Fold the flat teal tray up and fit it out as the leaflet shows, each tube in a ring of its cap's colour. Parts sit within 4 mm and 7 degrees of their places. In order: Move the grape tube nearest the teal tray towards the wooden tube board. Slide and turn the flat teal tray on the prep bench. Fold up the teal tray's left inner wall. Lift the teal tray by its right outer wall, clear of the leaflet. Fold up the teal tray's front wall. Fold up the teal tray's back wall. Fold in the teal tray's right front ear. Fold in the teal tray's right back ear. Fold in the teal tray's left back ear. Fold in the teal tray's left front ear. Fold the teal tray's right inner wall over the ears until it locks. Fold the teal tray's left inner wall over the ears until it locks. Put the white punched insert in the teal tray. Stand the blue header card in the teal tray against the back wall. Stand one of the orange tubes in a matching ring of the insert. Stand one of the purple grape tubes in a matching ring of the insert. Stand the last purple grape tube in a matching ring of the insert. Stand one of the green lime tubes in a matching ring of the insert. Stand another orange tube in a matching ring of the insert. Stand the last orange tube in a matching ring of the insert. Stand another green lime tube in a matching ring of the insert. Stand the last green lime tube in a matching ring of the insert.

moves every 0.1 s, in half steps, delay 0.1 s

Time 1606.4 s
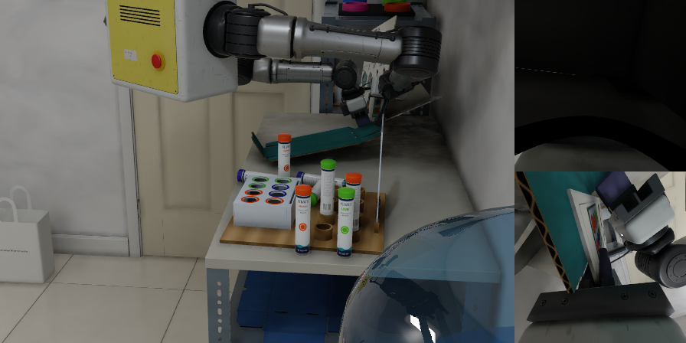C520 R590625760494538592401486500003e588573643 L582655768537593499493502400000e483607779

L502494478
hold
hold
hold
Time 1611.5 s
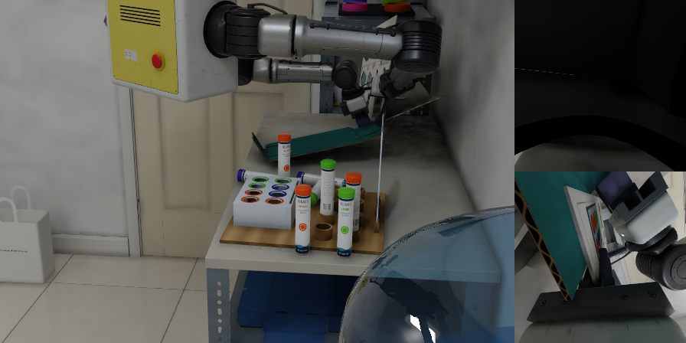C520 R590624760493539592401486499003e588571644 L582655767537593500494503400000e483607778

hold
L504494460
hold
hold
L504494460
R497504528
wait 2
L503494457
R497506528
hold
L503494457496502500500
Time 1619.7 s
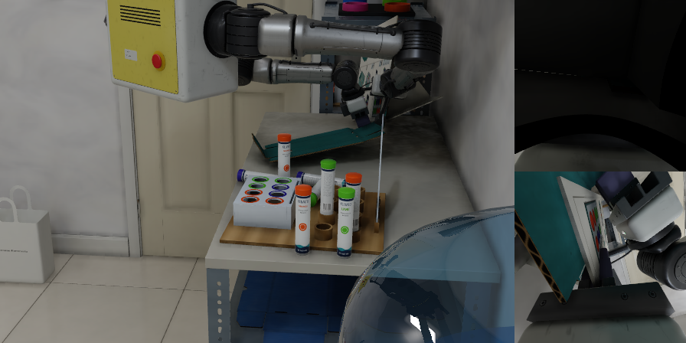C520 R590624760493538592401485499003e588570644 L581655767537593501494503400000e483608778

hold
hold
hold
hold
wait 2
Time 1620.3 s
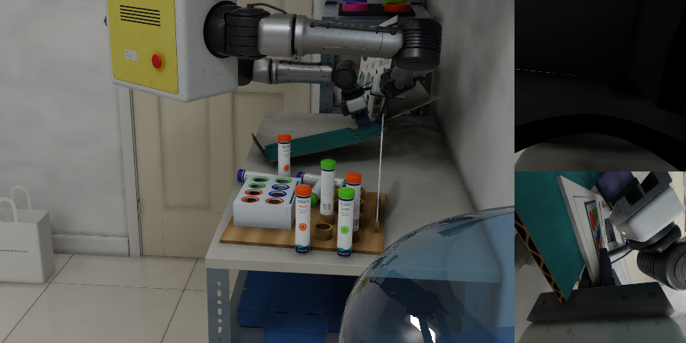C520 R590623761493538592401486499004e589569645 L582654767538593501495503400000e483607779

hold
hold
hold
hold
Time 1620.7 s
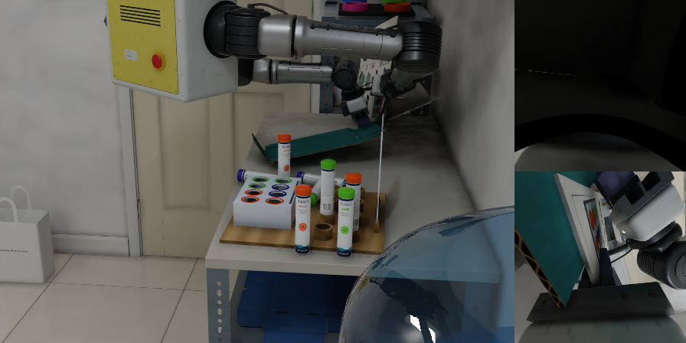C520 R590624760493537593401485499003e588571644 L581655766537593501495503400000e483608778

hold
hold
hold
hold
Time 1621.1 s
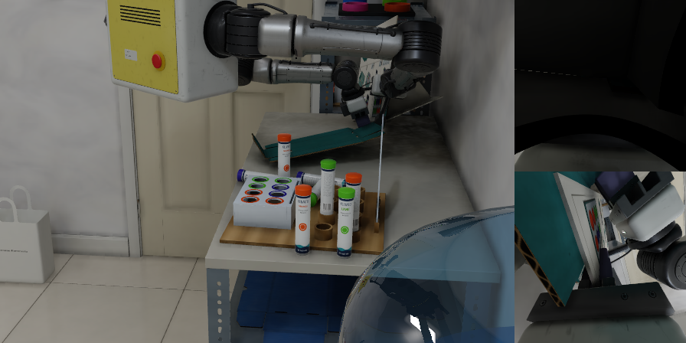C520 R590624760493537593401485499003e588571644 L581655766537593501494503400000e483608778

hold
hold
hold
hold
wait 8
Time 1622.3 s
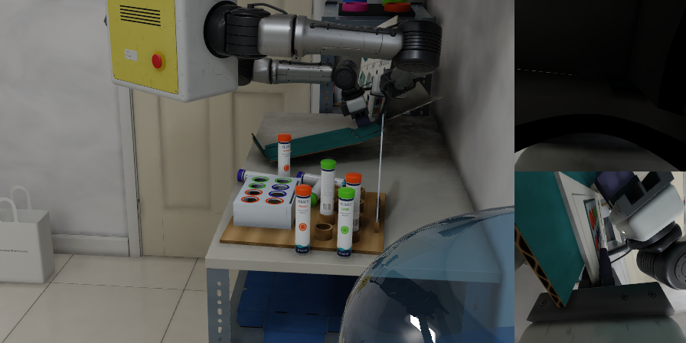C520 R590623761493537593401485498003e588571644 L582655766537593501494503400000e483608778

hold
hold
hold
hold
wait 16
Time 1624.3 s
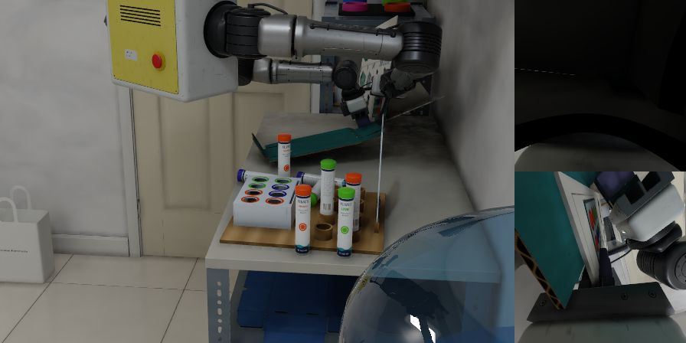C520 R590623761493536593401485499003e588571644 L582655766537593501494503400000e483608778

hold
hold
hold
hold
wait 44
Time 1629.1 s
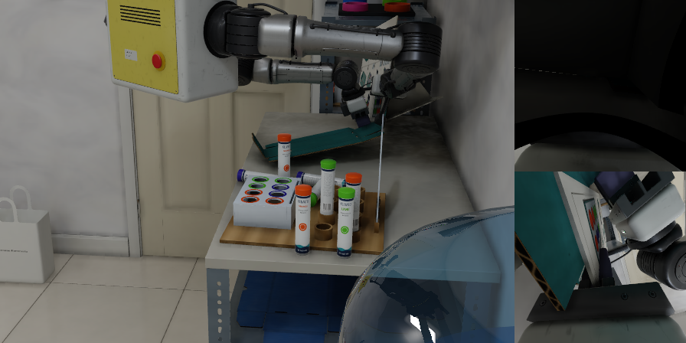C520 R590623761493536593401485499003e588572644 L582655766537593501494503400000e483608778

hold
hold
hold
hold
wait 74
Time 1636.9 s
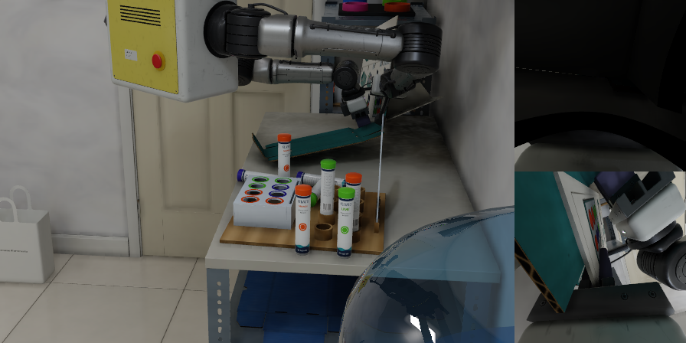C520 R590623761494536593401485499003e588572644 L582655766537593501494503400000e483608778

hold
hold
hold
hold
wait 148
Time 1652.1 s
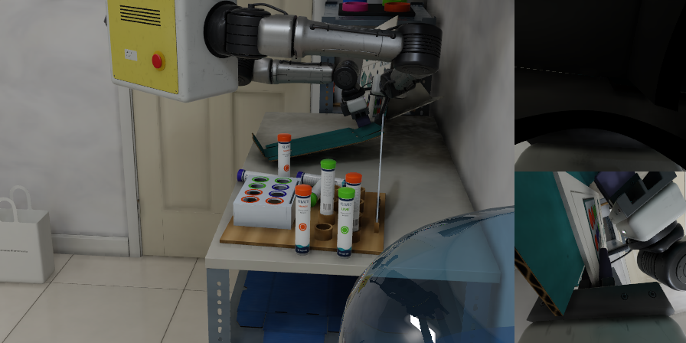C520 R590623761494536593401485499003e588572644 L582655766537593501495503400000e484608778

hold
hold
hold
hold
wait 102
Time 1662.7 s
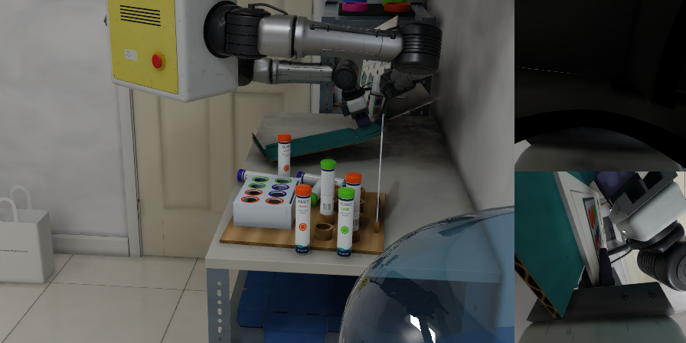C520 R590623761494536593401485499003e588572644 L582655766537593501494503400000e484608778

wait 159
L503492457
hold
hold
hold
hold
R493514526 L502492454
hold
hold
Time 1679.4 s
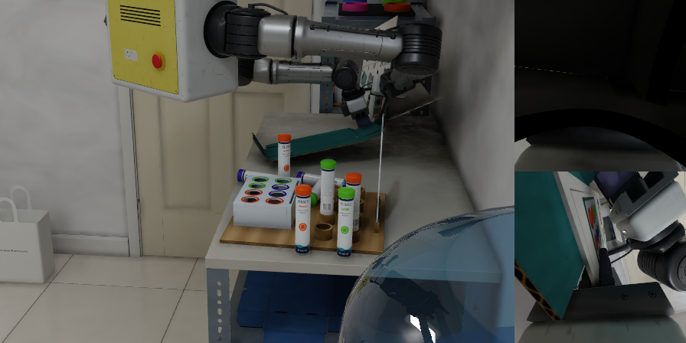C520 R590623761494536593401486499003e588572644 L582655766537593501495503400000e484608778

hold
hold
hold
L503492453
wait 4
L503492453
hold
hold
R494514529
hold
L503492450
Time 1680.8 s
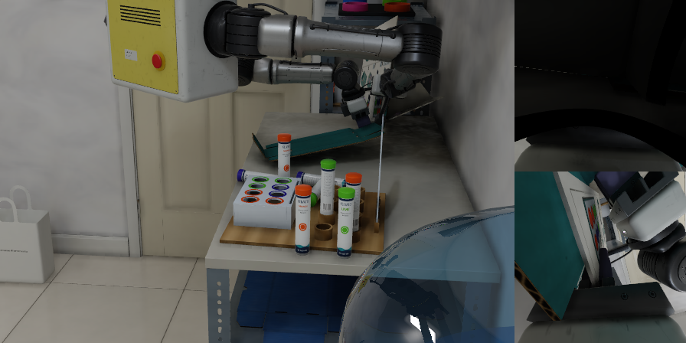C520 R590623761494536593401486499003e588572644 L582655766537593501495503400000e484608778

hold
hold
hold
hold
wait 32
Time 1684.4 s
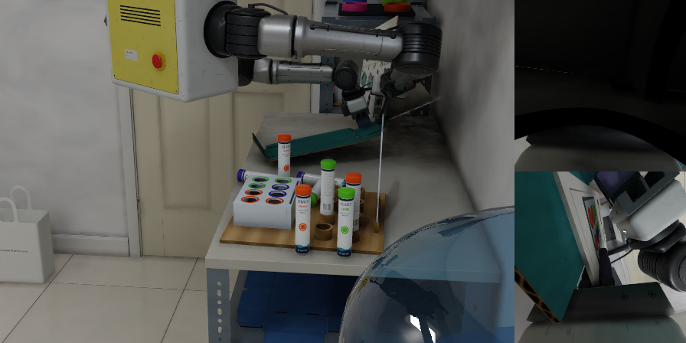C520 R590623761494536593401486499003e588572644 L582655766537593501495503400000e484608778

hold
hold
hold
hold
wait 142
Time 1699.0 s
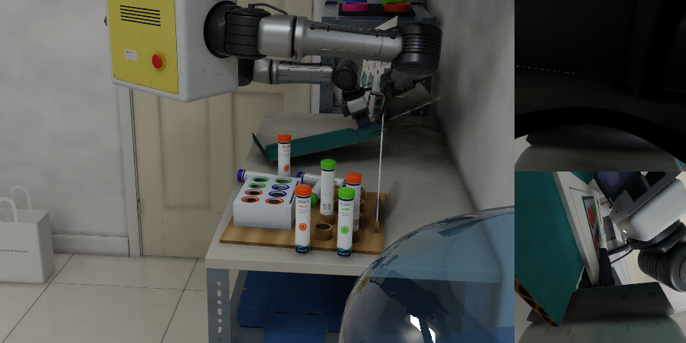C520 R590623761494536593401486499003e588572644 L582655765537593501495503400000e484608778

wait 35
L502492452
hold
L503492450
hold
hold
hold
hold
hold
L503492450
hold
hold
hold
hold
hold
hold
hold
hold
hold
R493516531
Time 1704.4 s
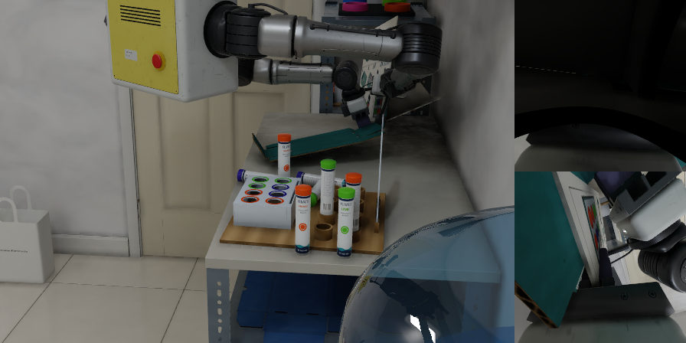C520 R591623761494536593401486499003e588572644 L582655765537593501495503400000e484608777

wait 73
R492516528
hold
hold
hold
hold
hold
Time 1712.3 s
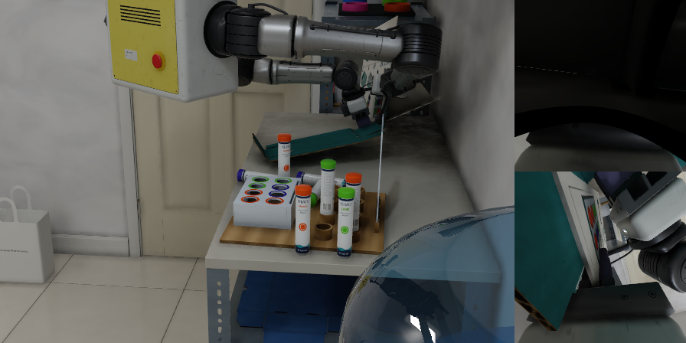C520 R591623761494536593401486499003e588572644 L582655765537593501495503400000e484608777

hold
hold
hold
hold
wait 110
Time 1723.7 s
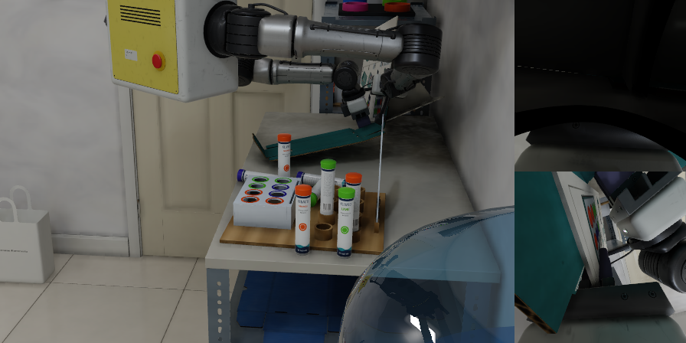C520 R591623761494536593401486499003e588572644 L582655765537593501495503400000e484608777

hold
L503492450
hold
hold
hold
hold
hold
hold
L503492450
hold
hold
hold
hold
hold
hold
hold
hold
hold
hold
hold
hold
hold
hold
L503492450
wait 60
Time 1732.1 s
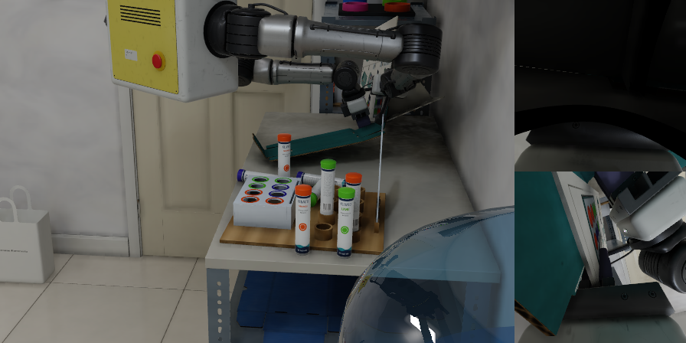C520 R591623761494536593401486499003e588572644 L582655765537593501495503400000e484608777

hold
hold
hold
hold
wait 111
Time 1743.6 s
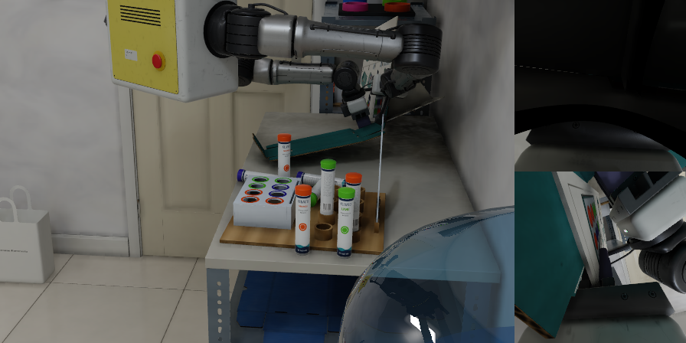C520 R591623761494536593401486499003e588572644 L582655765537593501495503400000e484608777

hold
hold
hold
hold
hold
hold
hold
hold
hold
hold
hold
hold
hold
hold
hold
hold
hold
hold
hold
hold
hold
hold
L503492450
hold
R491516530
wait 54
L503492450
hold
hold
hold
hold
hold
hold
hold
hold
hold
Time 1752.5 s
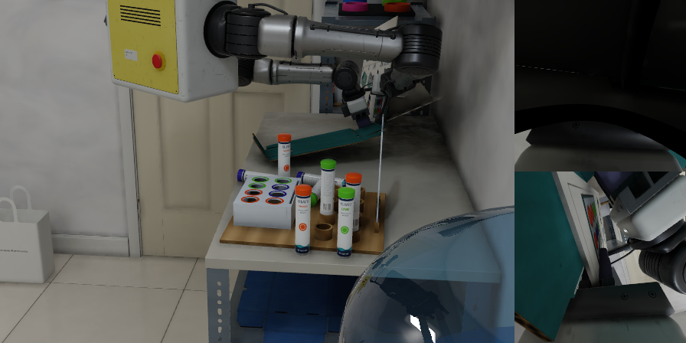C520 R591623761494536593401486499003e588572644 L582655764537593501495503400000e484608777

hold
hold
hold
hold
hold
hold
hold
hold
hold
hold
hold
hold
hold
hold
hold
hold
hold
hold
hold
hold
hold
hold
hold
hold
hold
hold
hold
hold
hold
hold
L503492450
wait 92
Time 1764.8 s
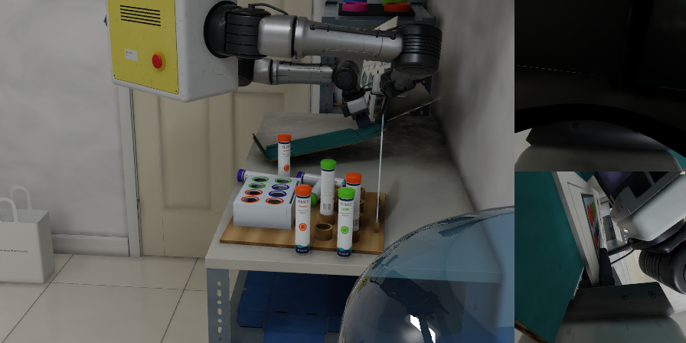C520 R591623761494536593401486499003e588573644 L582655764537593501495503400000e484608777

hold
hold
hold
hold
hold
hold
hold
hold
hold
hold
hold
R492518528
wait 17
L503492450
hold
hold
R491516530
hold
L504492448
hold
hold
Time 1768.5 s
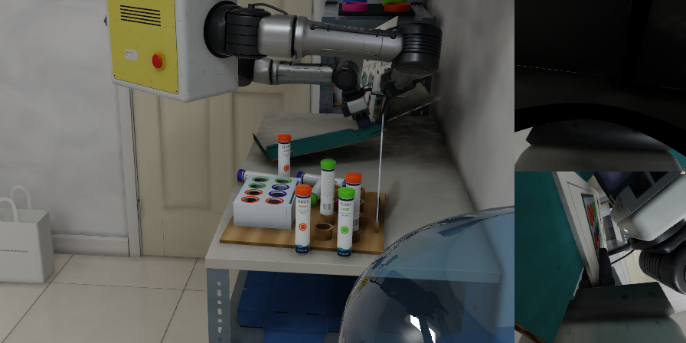C520 R591623761494536593401486499003e588572644 L582655764537593501495503400000e484608777

L502492447
hold
R491518530
hold
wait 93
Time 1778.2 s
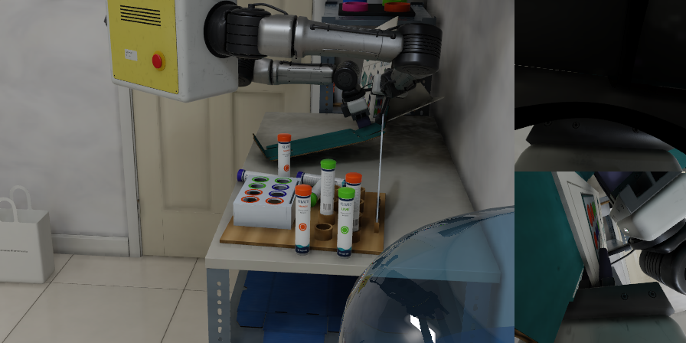C520 R591623761494536593401486499003e588572644 L582655764537593501495503400000e484608777

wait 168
L504492448
hold
hold
L502490447
hold
R491518530
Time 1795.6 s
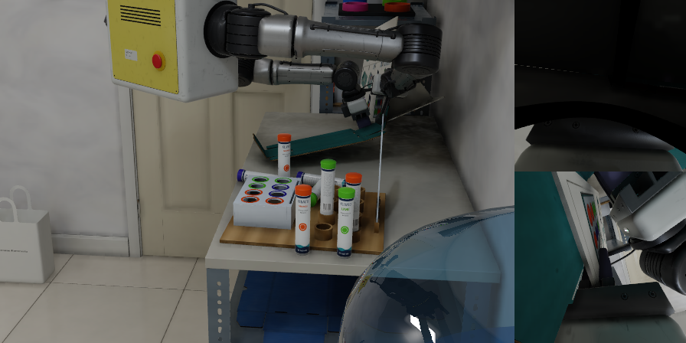C520 R591623761494536593401486499003e588572644 L582655764537593501495503400000e484608777

hold
hold
hold
hold
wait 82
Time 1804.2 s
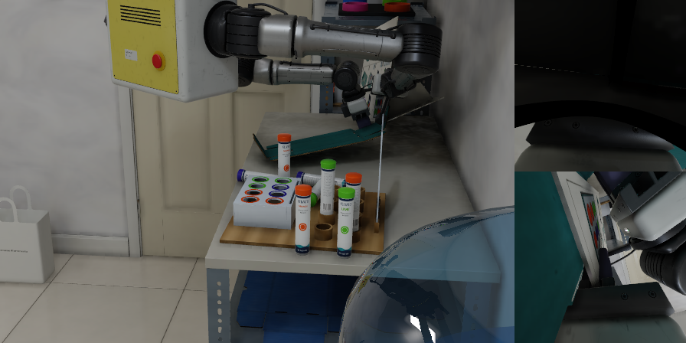C520 R591623761494536593401486499003e588572644 L582655764537593501495503400000e484608777

hold
hold
hold
hold
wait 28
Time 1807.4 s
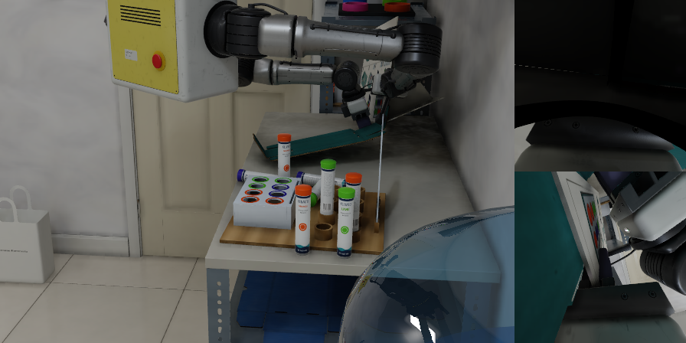C520 R591623761494536593401486499003e588572644 L582655764537593501495503400000e484608777

hold
hold
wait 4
R495504497499500502500 L495504497502500501500
R499494502503500499500
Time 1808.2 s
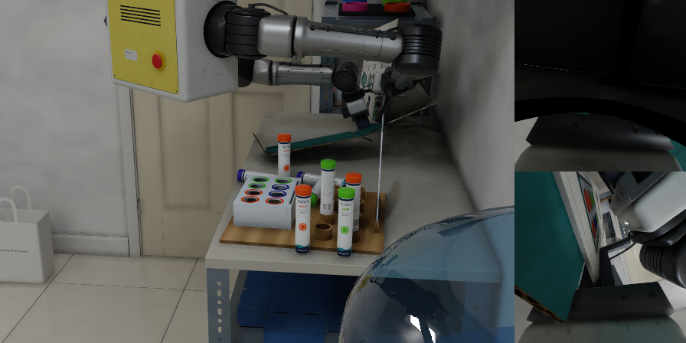C520 R591622761493534594401486498003e588572643 L581656764536593501496503400000e484609777

hold
L501498506500500500500
L502498501
hold
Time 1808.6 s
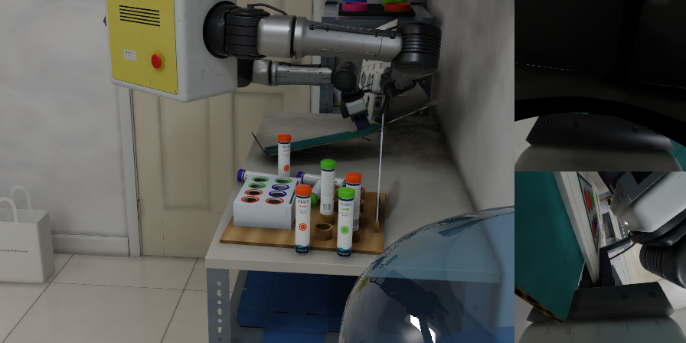C520 R590621762493534594401485498003e588572644 L581656764536593502497503400000e484608777

hold
hold
hold
hold
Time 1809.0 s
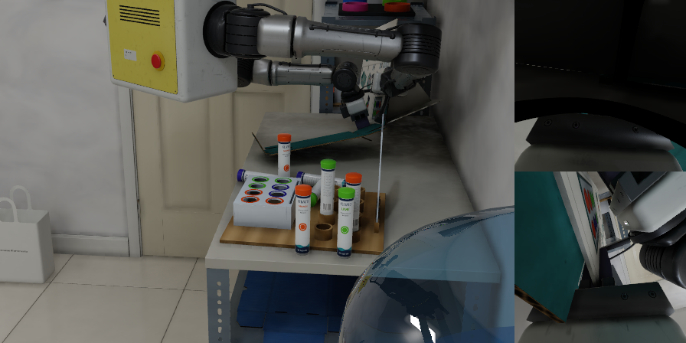C520 R590621761494534594401485498003e588572644 L581656764536593502497503400000e484608777

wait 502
L501500498
hold
hold
R501498503
L499500497
hold
L500500496
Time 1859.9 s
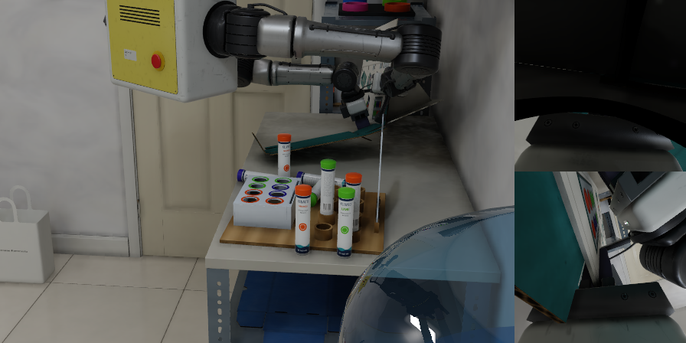C520 R591621761494533594401485499003e588572643 L581656764536593502497503400000e484608777

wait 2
R500500504
hold
L501500494
hold
L500500493
hold
L501500491
hold
R500498507
L499500490
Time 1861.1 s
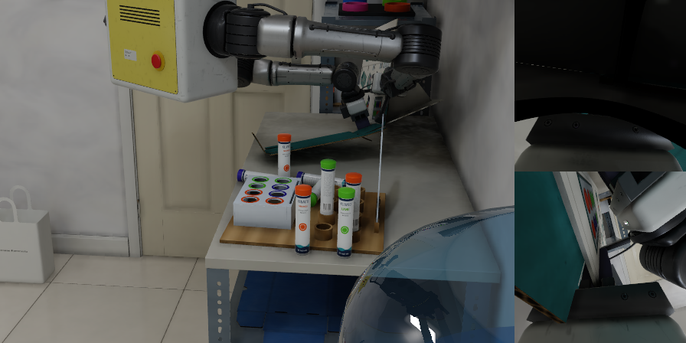C520 R591621761494533594401485498003e588572643 L581656764536593502498504400000e484608777

L500500488
L500500488
hold
L501500487
R499500509
L500500486
hold
L501500484
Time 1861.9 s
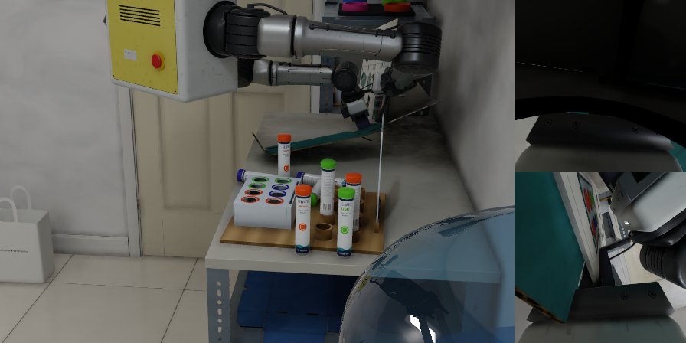C520 R591621761493533594401485498003e588572643 L581656764536593503498504400000e484609777

hold
L500500481
hold
R498500511
L500500481
R499500513
L501500479
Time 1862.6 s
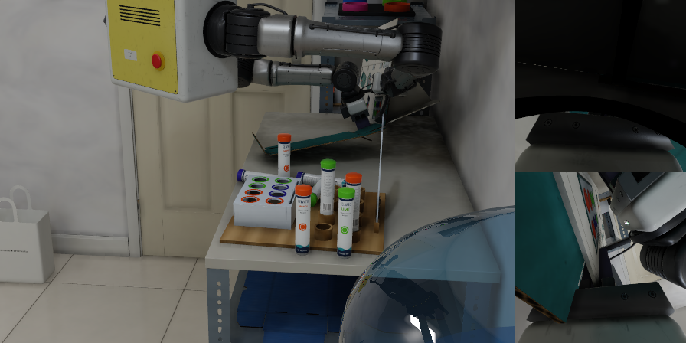C520 R591621761493534594401485498003e588572643 L581656764536593503498504400000e484609777

hold
L500500477
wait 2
L500500474
hold
R498500515
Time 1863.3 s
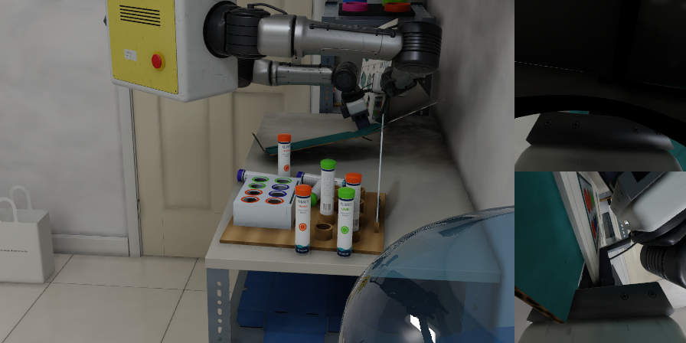C520 R591621761493534594401485498003e588571643 L581656764536593503499504400000e484609777

L500500474
hold
R499502516 L501502472
hold
hold
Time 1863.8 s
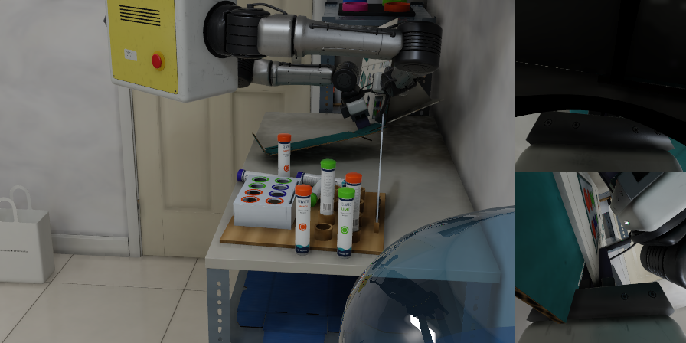C520 R591621761493534594401485498003e588571644 L581656764536593504499504400000e484609777

R498500518 L500500469
hold
hold
hold
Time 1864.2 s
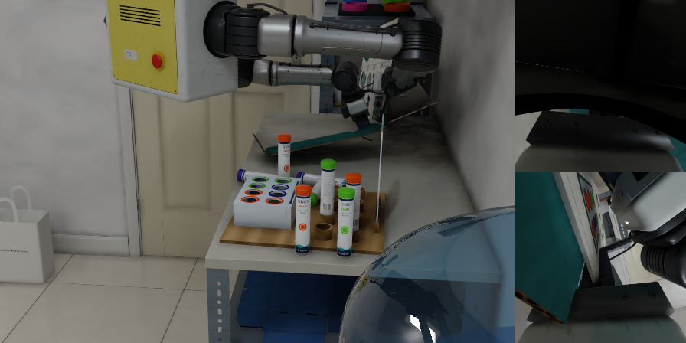C520 R591621761493534594401485498003e588570644 L581655764537593504499505400000e484609777

L499502467
R497502520
hold
hold
L500502465
hold
hold
L499502464
hold
hold
L500502462
R498502522
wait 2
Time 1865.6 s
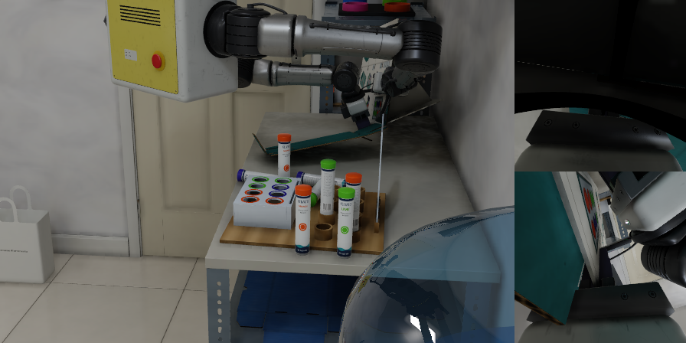C520 R591621761493533594401485498003e588570644 L581655763537593504500505400000e484609777

L500502462
hold
hold
L501502461
hold
L499502460
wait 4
R497502524
L500502458
hold
hold
